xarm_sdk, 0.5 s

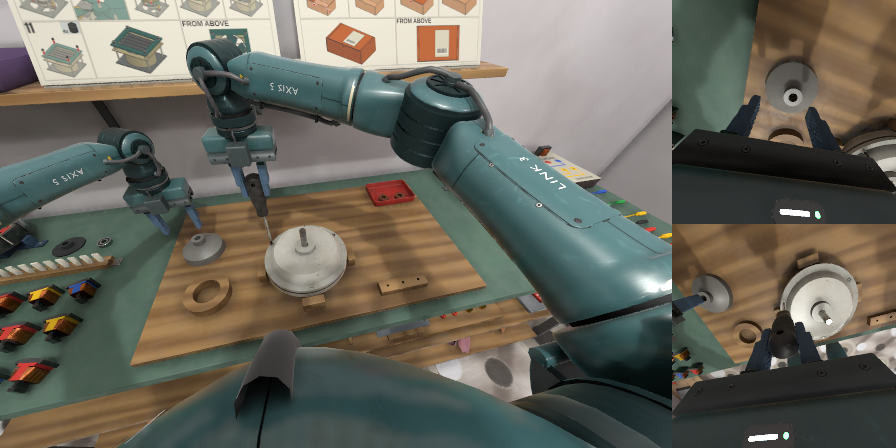R 514 61 245, 0 0 -100, -8 -100 0, 31. L 583 274 120, 1 0 -100, 9 -100 0, 64. Base. Camera 109 -18 517, 70 -16 -70, -22 -98 0
right.set_servo_cartesian([514.3, 60.5, 245.1, -179.8, -0.1, -4.7])
right.set_gripper_position(243)
left.set_servo_cartesian([582.5, 273.6, 120.2, -180.0, -0.5, 5.1])
left.set_gripper_position(492)
base.move(0.0, 0.0, 0.0)

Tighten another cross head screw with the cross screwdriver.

right.set_servo_cartesian([511.1, 62.0, 242.1, -180.1, 0.1, -70.1])
right.set_gripper_position(167)
left.set_servo_cartesian([582.8, 273.7, 120.0, -180.0, -0.5, 5.1])
